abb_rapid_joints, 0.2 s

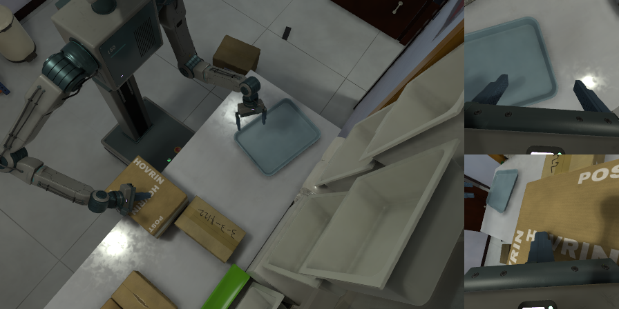R joints -24 52 108 97 -45 -18, 423 -355 178, 45 66 -60, 29 -74 -60, 0. L joints 13 0 104 15 -96 147, 585 184 196, 35 -26 -90, -60 -80 0, 110. Torso joints 880. Camera 834 -462 1614, -15 31 -94, 80 59 7
T_ROB_R: MoveAbsJ [-23.5,52.2,107.9,96.7,-44.7,-18.2], vmax, fine, tool0;
T_ROB_R: g_MoveTo 0.0;
T_ROB_L: MoveAbsJ [13.4,-0.1,104.0,15.1,-96.1,147.5], vmax, fine, tool0;
T_ROB_L: g_MoveTo 110.0;
Set_torso [879.8];

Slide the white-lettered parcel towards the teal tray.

T_ROB_R: MoveAbsJ [-20.4,41.4,111.8,81.8,-51.2,-9.6], vmax, fine, tool0;
T_ROB_R: g_MoveTo 0.3;
T_ROB_L: MoveAbsJ [13.7,0.0,103.7,15.1,-96.1,147.5], vmax, fine, tool0;
Set_torso [878.8];
